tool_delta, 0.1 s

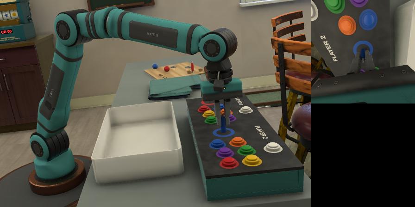R 153 387 922, 0 100 0, -100 0 0, 13. Base. Camera 1238, -4 32 95, 99 12 0

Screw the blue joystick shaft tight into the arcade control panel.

R500500500500500578487 B500500500
